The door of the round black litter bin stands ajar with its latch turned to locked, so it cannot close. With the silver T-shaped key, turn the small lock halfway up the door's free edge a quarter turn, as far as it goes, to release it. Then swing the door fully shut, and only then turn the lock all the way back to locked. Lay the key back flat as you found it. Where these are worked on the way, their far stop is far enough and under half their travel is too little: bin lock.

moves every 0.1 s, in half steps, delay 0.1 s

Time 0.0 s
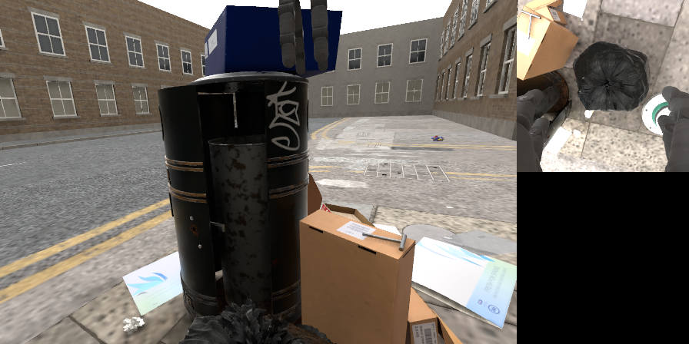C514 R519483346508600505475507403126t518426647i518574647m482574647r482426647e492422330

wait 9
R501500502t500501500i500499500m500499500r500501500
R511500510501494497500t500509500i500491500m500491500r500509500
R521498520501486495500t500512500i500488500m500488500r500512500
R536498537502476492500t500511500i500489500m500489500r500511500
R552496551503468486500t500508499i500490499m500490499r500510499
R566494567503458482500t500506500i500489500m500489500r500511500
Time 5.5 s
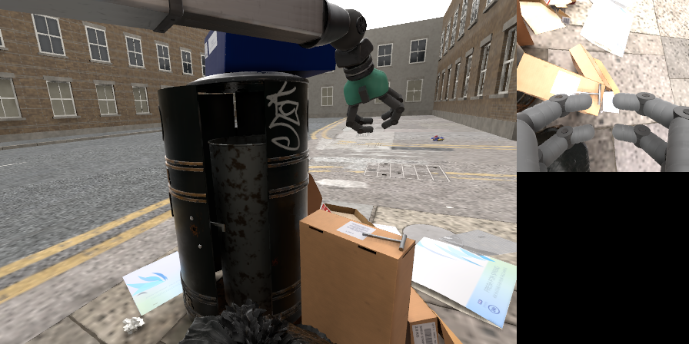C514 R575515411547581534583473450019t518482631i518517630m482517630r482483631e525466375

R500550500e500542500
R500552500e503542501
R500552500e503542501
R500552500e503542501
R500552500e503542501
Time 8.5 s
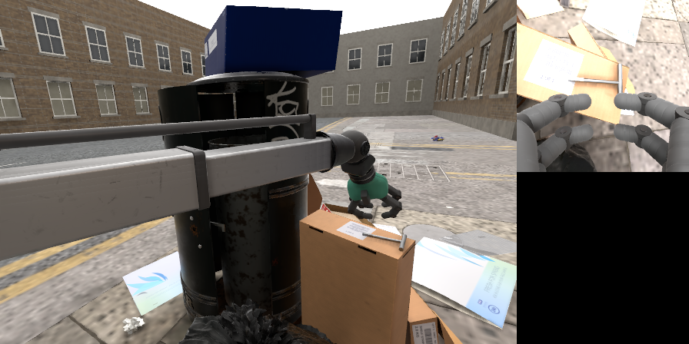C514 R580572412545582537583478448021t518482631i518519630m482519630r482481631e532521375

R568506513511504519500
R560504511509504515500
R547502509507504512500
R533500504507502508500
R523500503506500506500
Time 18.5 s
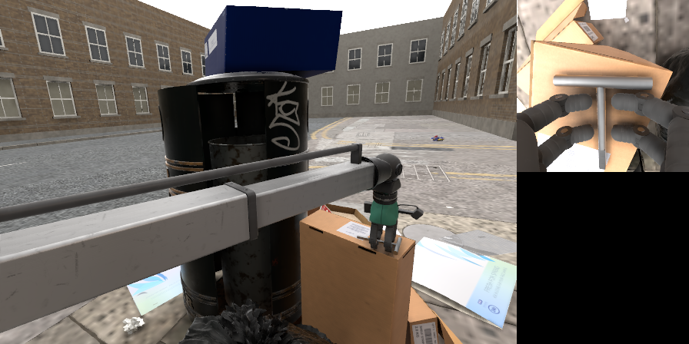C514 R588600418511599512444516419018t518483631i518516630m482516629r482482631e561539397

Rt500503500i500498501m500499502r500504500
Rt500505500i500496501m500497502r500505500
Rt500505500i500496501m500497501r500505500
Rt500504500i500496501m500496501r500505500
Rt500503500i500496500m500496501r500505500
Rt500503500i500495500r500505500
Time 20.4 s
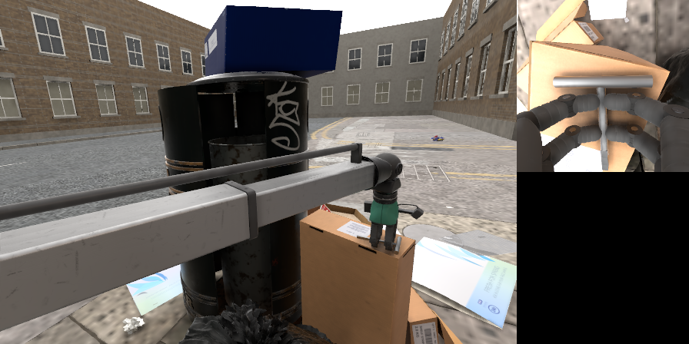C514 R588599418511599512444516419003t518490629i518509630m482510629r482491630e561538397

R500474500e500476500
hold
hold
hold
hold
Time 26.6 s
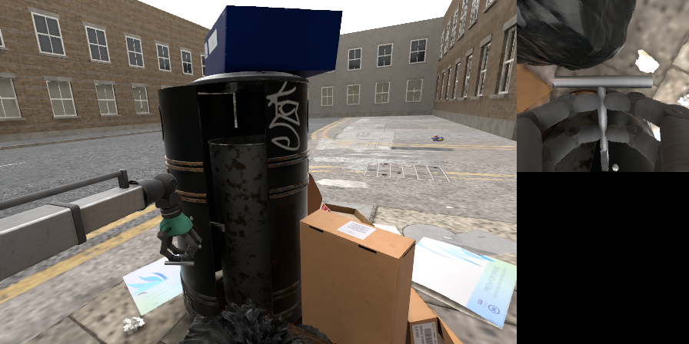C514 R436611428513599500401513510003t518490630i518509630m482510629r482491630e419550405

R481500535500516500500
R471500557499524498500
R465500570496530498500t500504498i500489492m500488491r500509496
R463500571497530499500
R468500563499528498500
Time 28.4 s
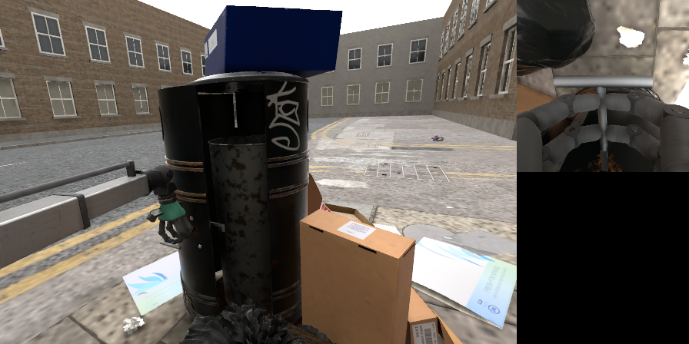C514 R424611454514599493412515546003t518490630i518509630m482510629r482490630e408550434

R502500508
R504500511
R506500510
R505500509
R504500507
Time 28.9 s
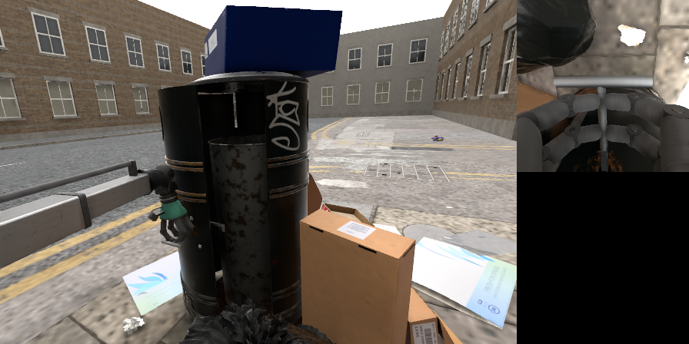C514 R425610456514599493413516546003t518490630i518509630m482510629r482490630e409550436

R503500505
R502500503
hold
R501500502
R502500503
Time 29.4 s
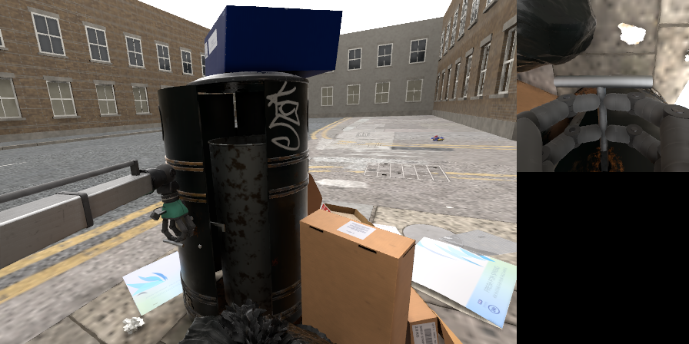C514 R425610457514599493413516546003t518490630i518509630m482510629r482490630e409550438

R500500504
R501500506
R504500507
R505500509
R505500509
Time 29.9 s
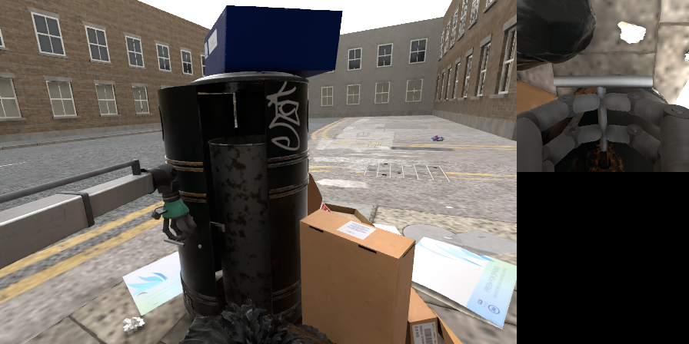C514 R426610459514599493413516546003t518490630i518509630m482510629r482490630e410550439

R504500511
R504500511
R505500509
R505500509
hold
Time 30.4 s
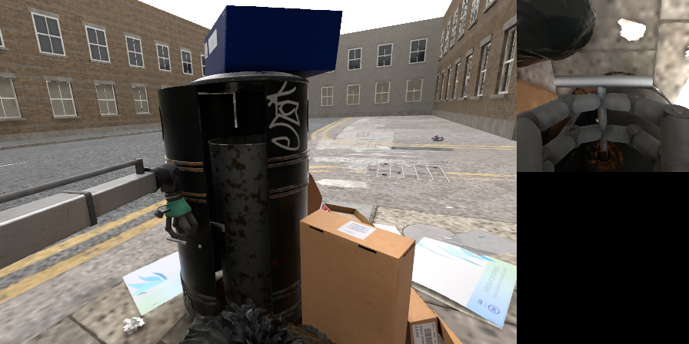C514 R427610461514599493413516546003t518490630i518509630m482510629r482490630e411550442

hold
R500500500
hold
Rt500503499i500491494m500490494r500508497
Rt500501500i500496498m500496498r500503499
Rt500499500i500501500m500501500r500499500
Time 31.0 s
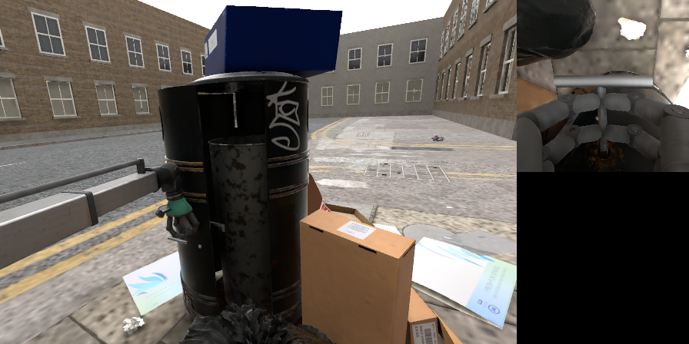C514 R428610462514599493413516546003t518490630i518509630m482510629r482490630e412550443

Rt500498500i500502500m500502500r500498500
Rt500497500i500504500m500503500r500497500
Rt500495500i500505500m500505500r500496500
Rt500492501i500510501m500509501r500491500
Rt500493500r500492500
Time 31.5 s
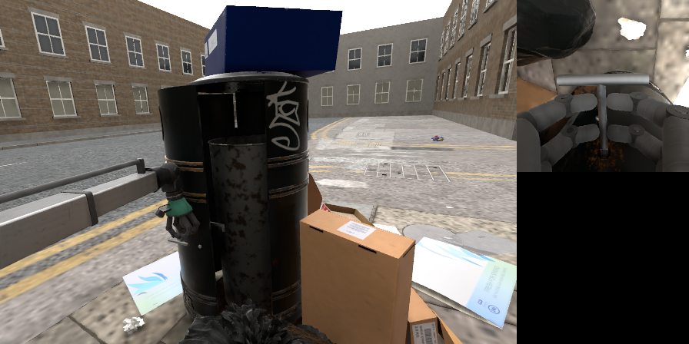C514 R428610462514599493413516546010t518486630i518512630m482512629r482487631e412550443

Rm500506501
Ri500503500r500497500
hold
hold
hold
R500496500495500491500
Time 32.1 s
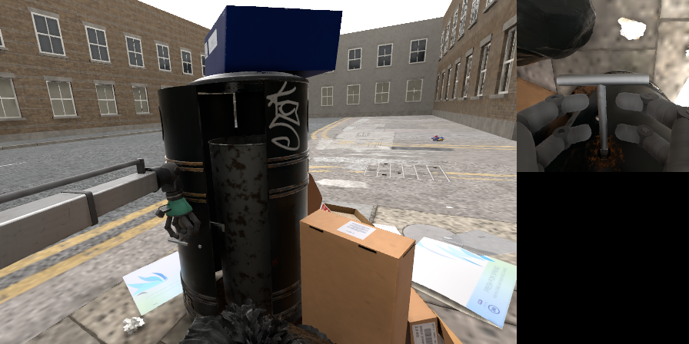C514 R428610462514599493413516546025t518479630i518521631m482520630r482479631e412550443

R501490502491500477500
R501478502488502461500
R500462500487504447500
R504448488497510441500
R510440473512514439500
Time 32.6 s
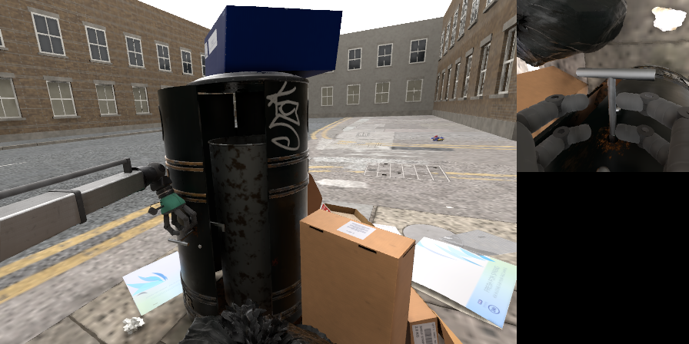C514 R429604462545588483425547545025t518479630i518521631m482520630r482479631e398550447

R517446455532520448500
R527458440551524460500
R530464438561524470500
R529464447565520477500
R527462460568518480500
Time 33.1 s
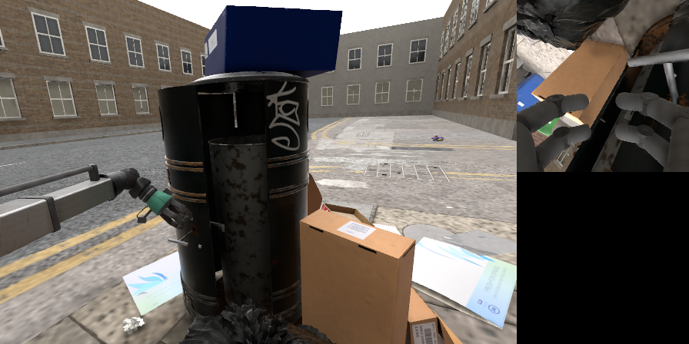C514 R436591448575566501459545579025t518479630i518521631m482520630r482479631e386550426

R525458471570516484500
R520454483570512488500
R515452491571508490500
R512448500571504494500
R507446508572500499500
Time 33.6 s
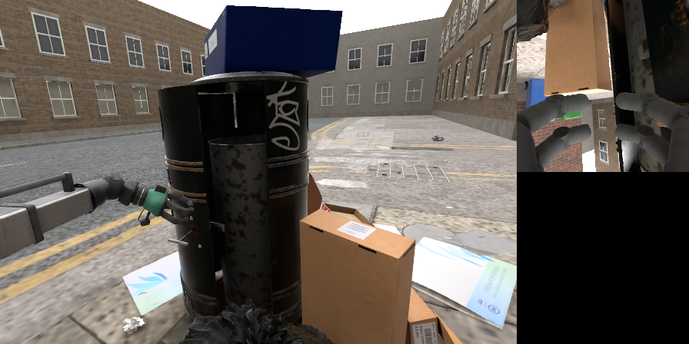C514 R442578443584546530472489595025t518479630i518521631m482520630r482479631e385550402

R499446514572496503500
R492446519572490508500
R486448520571486513500
R479448520570482519500
R471452518566478524500
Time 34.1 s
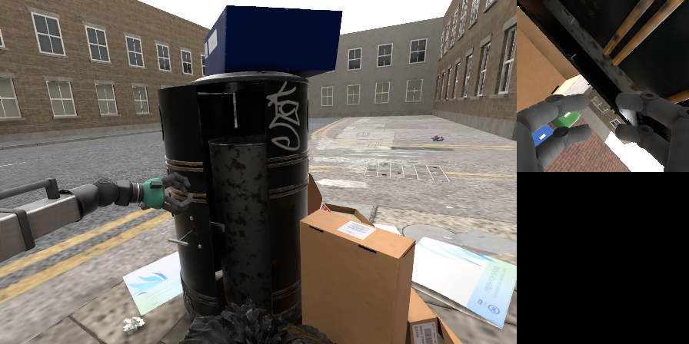C514 R440563449578521559470429564025t518479630i518521631m482521630r482479631e386550389

R463456513561474528500
R455462506555470533500
R451468499547468535500
R453476491536472532500
R460484487526476528500
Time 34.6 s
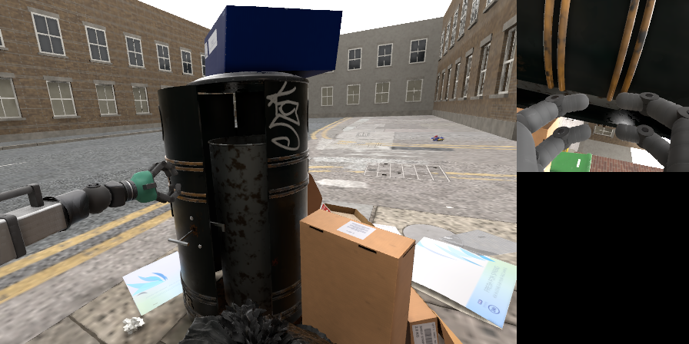C514 R428552452556504583486402513025t518479630i518521631m482521630r482479631e387550378

R469490488518482522500
R479494492511488514500
hold
R497500499501498502500
R500500500
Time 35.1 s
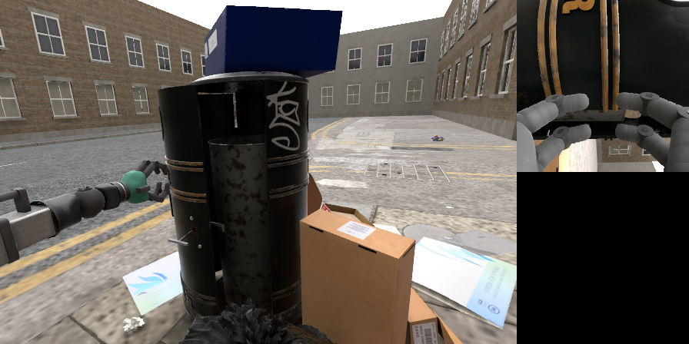C514 R421550450545500589500400500025t518479630i518521631m482521630r482479631e387550371

hold
hold
R500504500
R500514500e502514499
R500524500e502524499
R500532500e502532499
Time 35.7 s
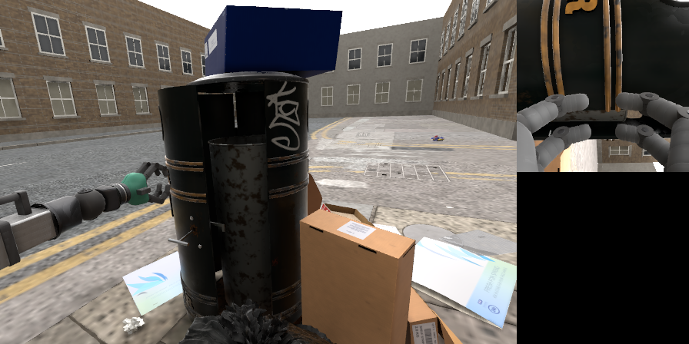C514 R421552450545500590500400500025t518479630i518521631m482521630r482479631e387551370

R500540500e502538499
R500550500e502542499
R500558500e502544499
R500552500e502544499
R500548500e502542499
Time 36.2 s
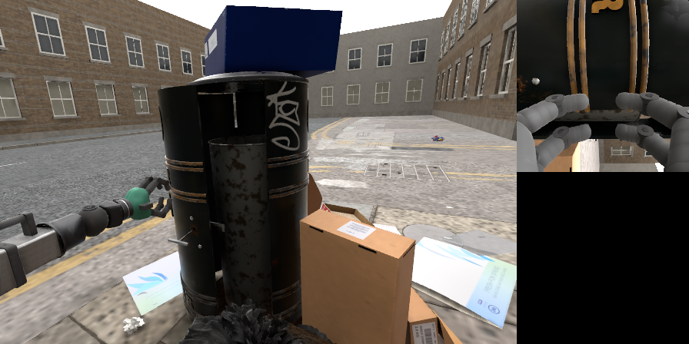C514 R421564450545502589501400502025t518479630i518521631m482521630r482479631e387562370

R500550500e500542500
R500550500e500542500
R500548500e500542500
R500546500e502542499
R500546500e502542499
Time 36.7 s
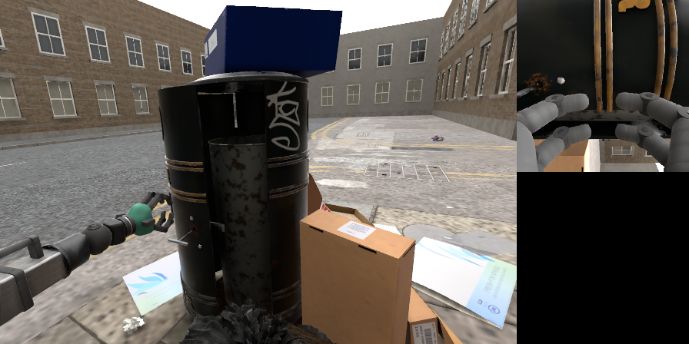C514 R421577450545502589501400502025t518479630i518521631m482521630r482479631e387574370

R500548500e500542500
R500550500e500542500
R500548500e500542500
R500548500e500542500
R500546500e500542500
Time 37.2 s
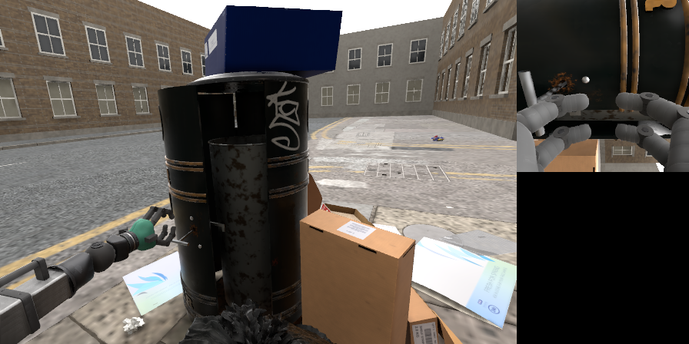C514 R421589450545502589501400502025t518479630i518521631m482521630r482479631e387587370

R500548500e500542500
R500550500e500542500
R500548500e500542500
R500546500e500542500
R500542500e500542500
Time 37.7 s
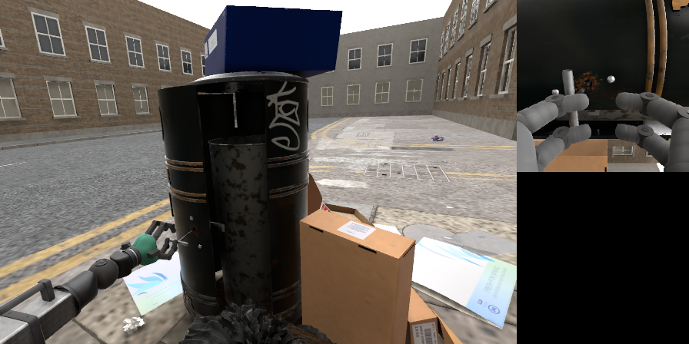C514 R421602450545502589501400502025t518479630i518521631m482521630r482479631e387599370

R500534500e500542500
R500524500e500530500
R500512500e500514500
hold
R500500500
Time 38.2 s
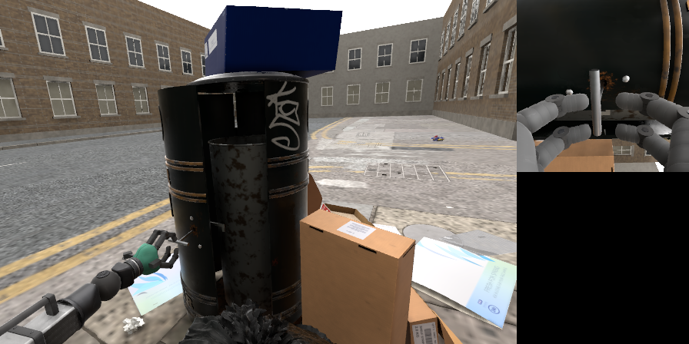C514 R421609450545500589500400500025t518479630i518521631m482521630r482479631e387608370

hold
hold
R504506507498500501500
R507512515495500503500
R511512522
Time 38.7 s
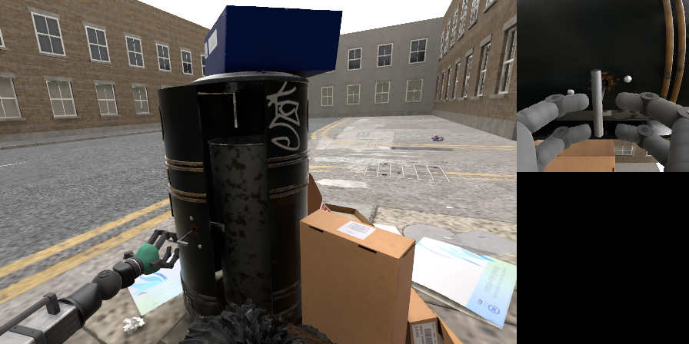C514 R422609451545502589501400502025t518479630i518521631m482521630r482479631e387608371

R512508523496500500500
R510506520
R507502515
R503502510
hold
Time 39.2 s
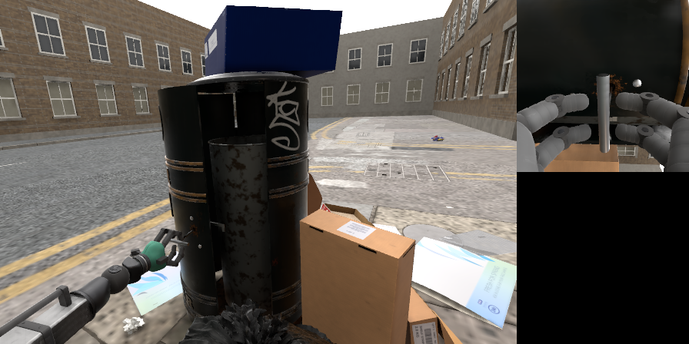C514 R424611456545505589502400504025t518479630i518521631m482521630r482479631e390608376

R500500500
Rt500506500i500496500m500496500r500504500
Ri500495500m500495500r500505500
Rt500506500i500495500r500505500
Ri500495500m500495500r500505500
Rt500502500i500495500m500495500r500505500
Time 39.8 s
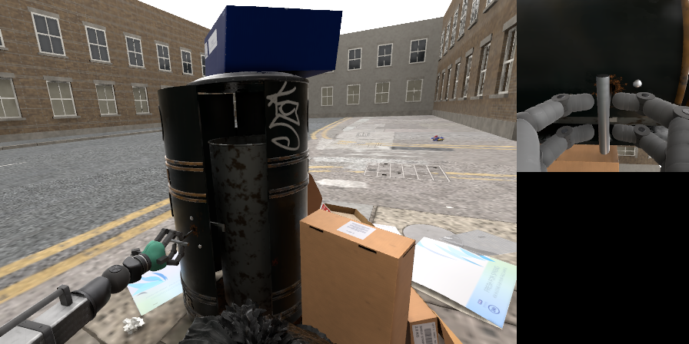C514 R424611456545505589502400504016t518485630i518517631m482517630r482483631e390608377

Rt500502500i500495500r500505500
Rt500503500i500495500m500495500r500505500
Rt500503500i500500499m500501500r500501500
Rt500501499i500495497m500496498r500505497
Rt500508494i500484490m500485491r500516490
Rt500514489i500475483m500476483r500524482
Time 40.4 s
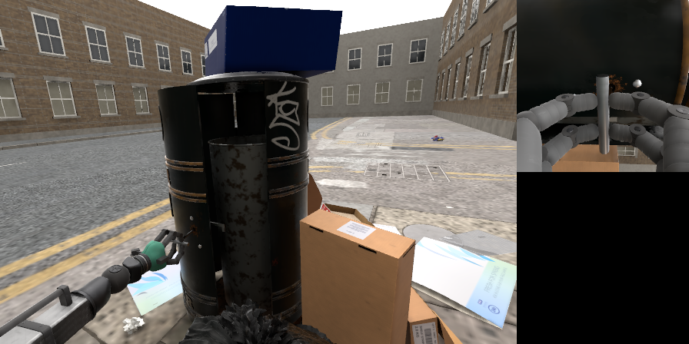C514 R424611456545505589502400504009t518488631i518513631m482513631r482488631e390608377

Rt500516488i500474480m500475480r500526480
Rt500515490i500475482m500476482r500525481
Rt500514490
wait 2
R500498500491498477500
R500496500482498455500
R500494500475498438500
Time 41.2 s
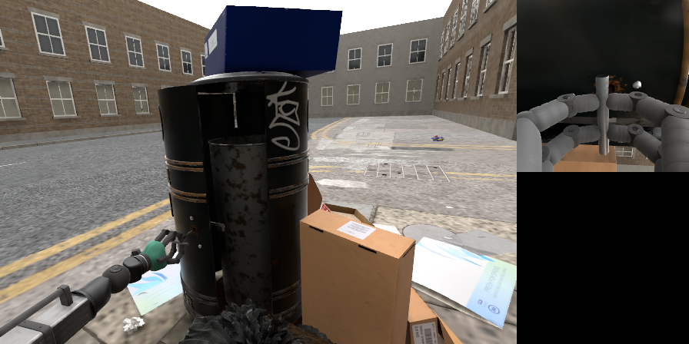C514 R424611456544504590495400507005t518490629i518511629m482511629r482490629e390608377

R500494500467498426500
R498492501462498418500
R498490501460498410500
R500494500457498409500
R500498500456498412500
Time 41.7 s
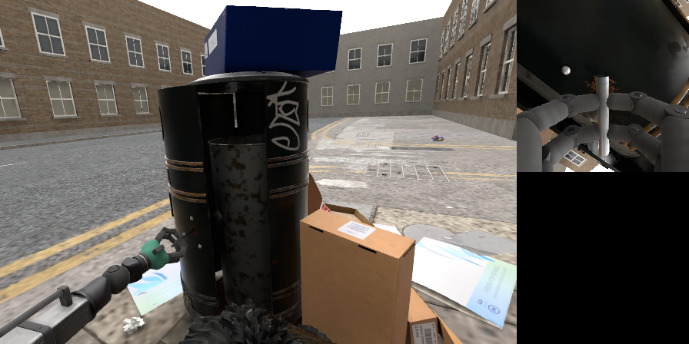C514 R424609456545500589432435534005t518490628i518511630m482511629r482490629e390609377

R498498501458498415500
R498498501463500422500
R498498501467500433500
R499498503474500448500
R499498503484500470500
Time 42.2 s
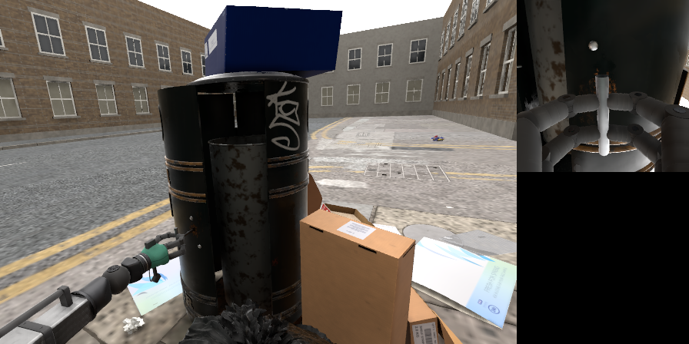C514 R424609456545500589412518544005t518490628i518511630m482511629r482490629e390608377

Rt500513491i500475480r500524483
hold
hold
R506500499499496498500
R516500495
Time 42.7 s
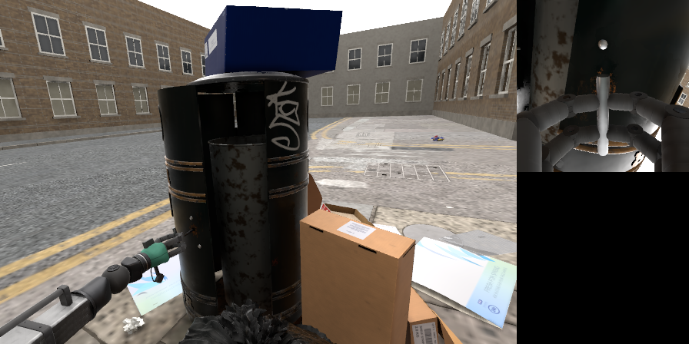C514 R424609456545500589414527543005t518490628i518511630m482510629r482489629e390608377

R533500492500494500500
R547500488500492500500
R559500486501492497500t500512493i500474481
R566500486501488497500
R571500486500486500500
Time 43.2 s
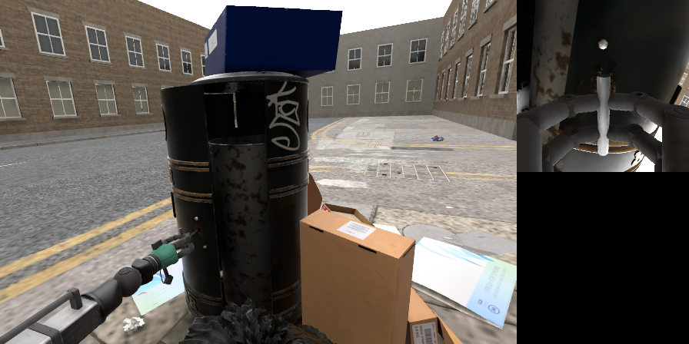C514 R434609453538500593411528536005t519491628i518512630m482510629r482490629e404608372

R576500487500486500500
R578500490499486498500
R578500490499486498500i500474480m500476482r500524484
R578500493500486500500
R577500496500486500500
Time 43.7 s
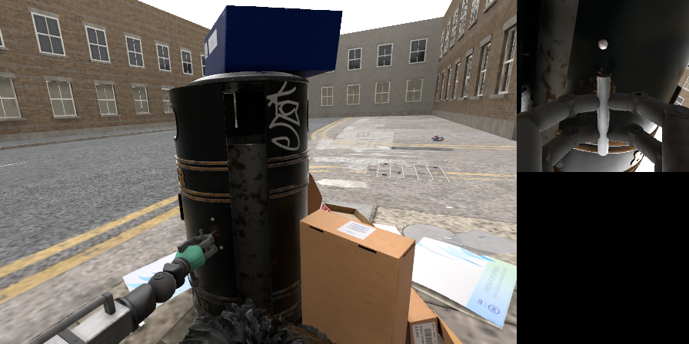C514 R451609450526500596407528525005t519491628i518511630m482510629r482490629e423608369

R576500499500486500500
R577500500500486500500
R574500502500486500500
R570500504500486500500
R564500506500488500500
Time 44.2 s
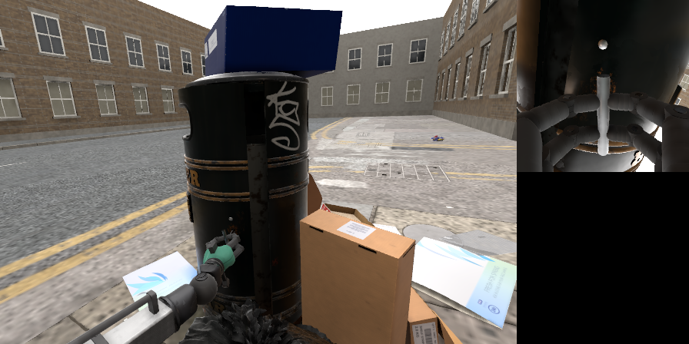C514 R471609449513500599405527513005t519491628i518511630m482510629r482490629e447608369

R555500506500490500500
R544500506500492500500
R534500505500494500500
R522500505500494500500
R515500505
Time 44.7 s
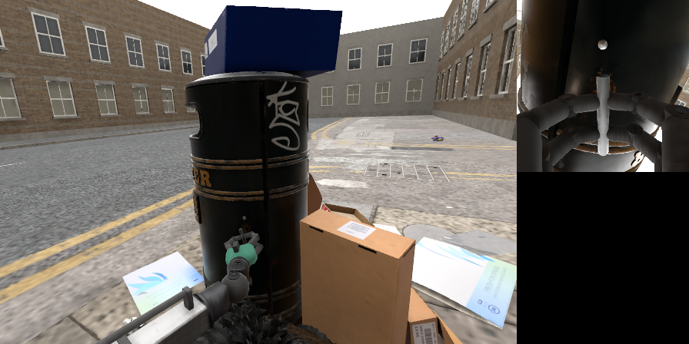C514 R484609450505500600404527504005t519490628i518511630m482510629r482490629e464608370

hold
R502500503
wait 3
R502500503
R504500502
R505500504500498500500
R507500503
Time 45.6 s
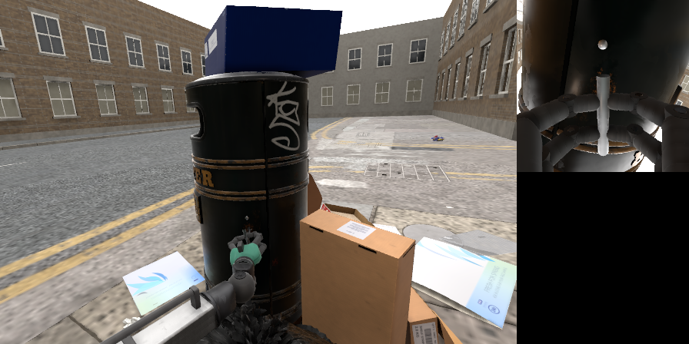C514 R486609450503500600404527503005t519491628i518511630m482510629r482490629e467608371

R508500505
R508500505
R507500503t500512493i500474479m500476481
R507500503500498500500
R507500503
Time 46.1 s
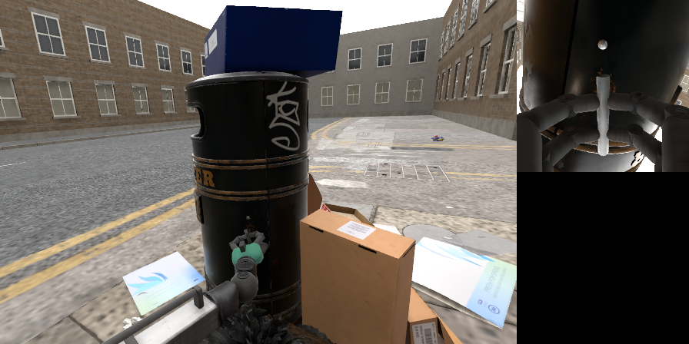C514 R488609450502500600404527502005t519490628i518511630m482510629r482490629e469608371

R507500503
R507500503
R508500505
R509500504500498500500
R512500504
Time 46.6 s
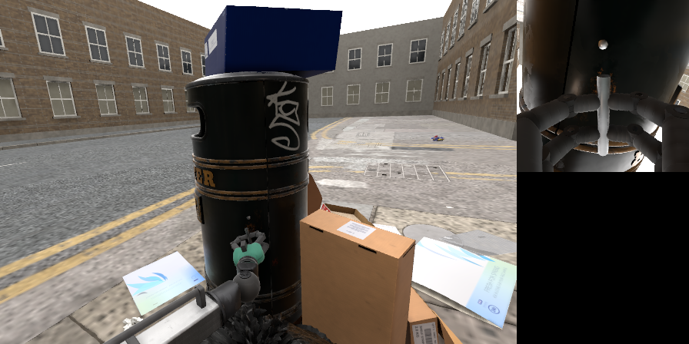C514 R488609450501500600404527501005t519491628i518512630m482510629r482490629e470608371

hold
R513500506
R515500505499500498500
R517502506t500510495
R517502506
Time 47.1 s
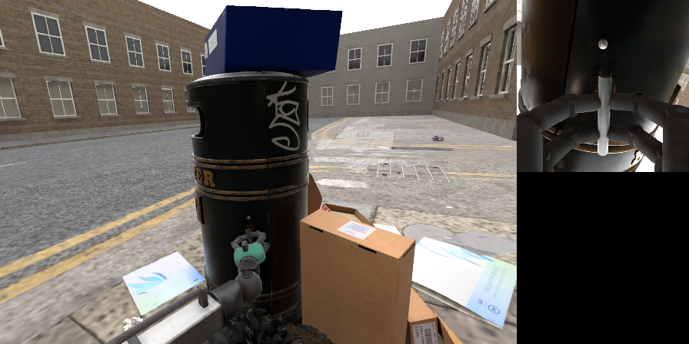C514 R489608450500500600404527500005t519492628i518513630m482510629r482490629e471608371

R500502500500500500500t500512491i500473481m500476482r500525482
R499500503
hold
R504500502
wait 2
R505500504501502521500
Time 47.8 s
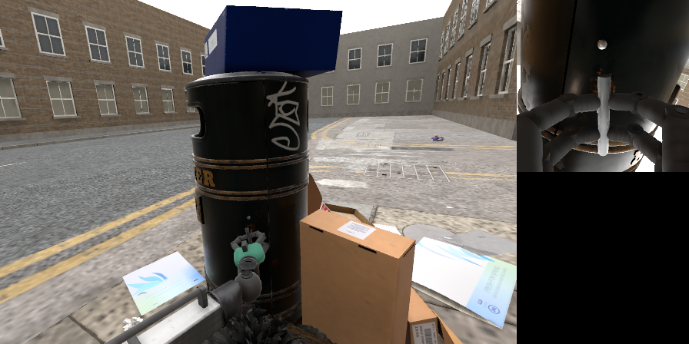C514 R488609450500500600404527500005t519491628i518512630m482510629r482490629e471608371

R506500506500504547500
R504500507500502566500
R500500504500502574500i500475482
R500500500499500584500
R500500500501500595500
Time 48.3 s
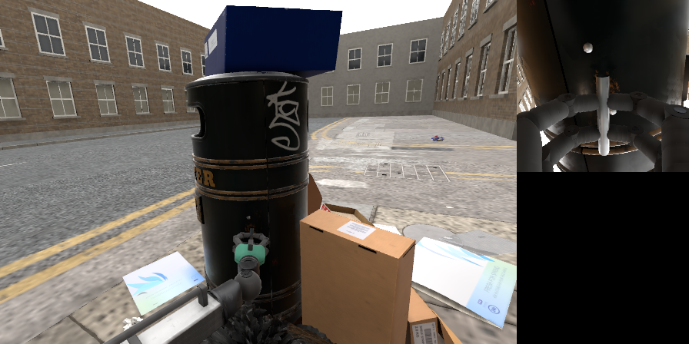C514 R489609451502500600402482502005t519490628i518511630m482511629r482490629e470608372

R503498501501502599500
R503498501501502602500
R503498501503500601500
R503498501500500598500
R504498500501502591500
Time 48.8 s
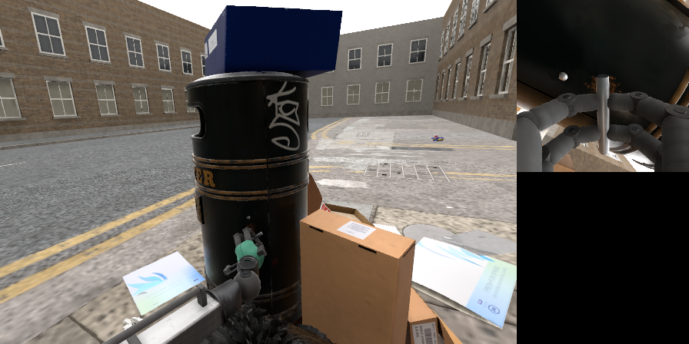C514 R489609451501501600455410501005t519490628i518511629m482511629r482490629e470608372

R504498500501502583500i500476483
R504498500501502572500
R504498500501502556500
R507498500501502532500
Ri500478485r500523483
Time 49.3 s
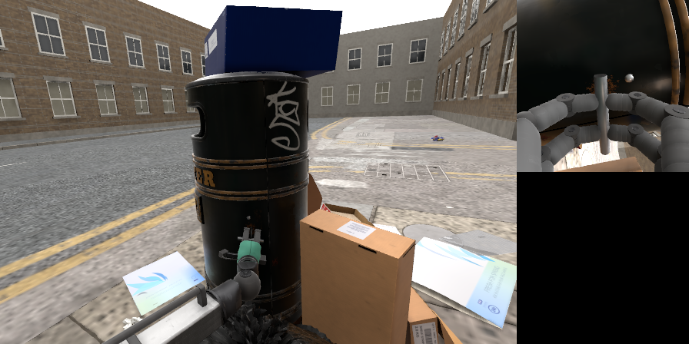C514 R488609451501500600525403500005t519489629i518510629m482511630r482491629e470608372

hold
hold
R507504500499502471500
R506506499497502441500t500512492i500483489m500480487r500518488
R504502500499500456500t500504498i500493497m500492496r500507496
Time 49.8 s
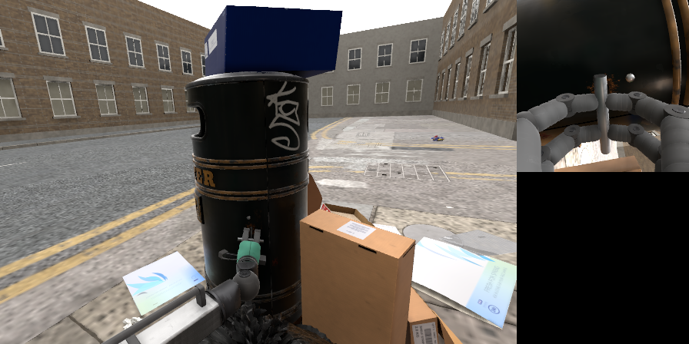C514 R488609451502501600513401501005t519489628i518510629m482511630r482490630e470608372

R502500499t500499500i500499500m500501500r500500499
R500500500499500498500t500497500i500501500m500502500r500499499
Rt500496500i500502500m500504500r500498499
Rt500496500i500503499m500504499r500497499
Rt500492502i500509500m500507500r500492500
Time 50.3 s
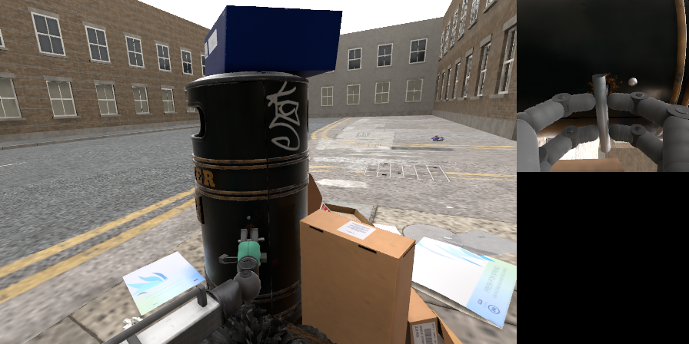C514 R489609451502501600500400501011t519485629i518512630m482514630r482488630e470608372

Rt500495501i500508500
Rr500493501
Ri500502501r500497501
R499500498t499501501r500499501
R500500488
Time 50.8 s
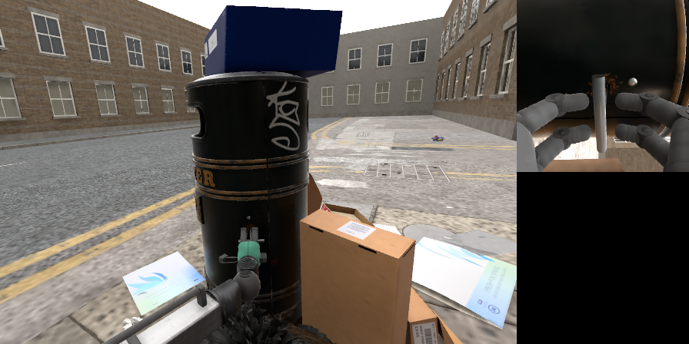C514 R489609451502501600500400501025t519479630i518520630m482520630r482479630e470608372

R500500477
R499500468
R499500468
R500500481
hold
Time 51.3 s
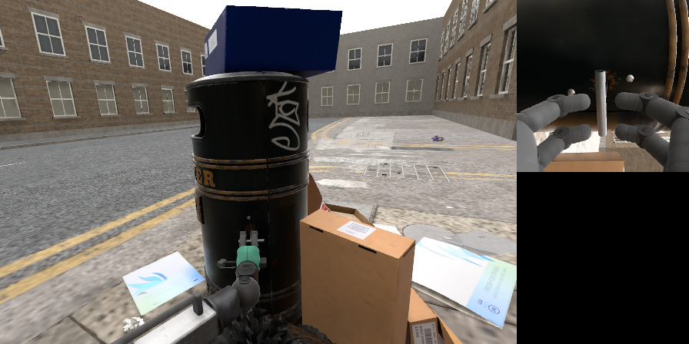C514 R488609444502502600500400502024t518480631i518520631m482520630r482480631e470608366

hold
R500498500
R500494500
R500486500e500486500
R500476500e500476500
R500466500e500466500
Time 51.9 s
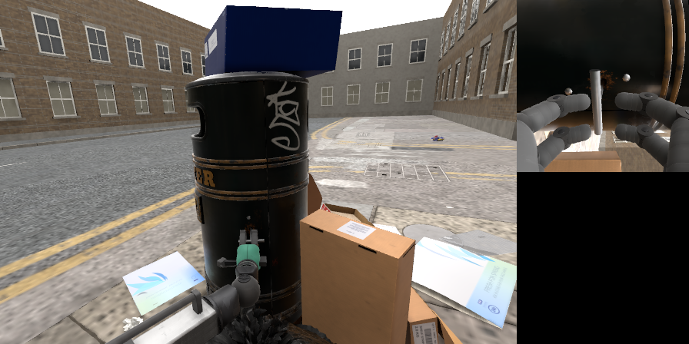C514 R488607444502502600500400502024t518480631i518520631m482520630r482480631e470607365

R500456500e500460500
R500448500e500456500
R500442500e500456500
R500444500e500458500
R500450500e500458500
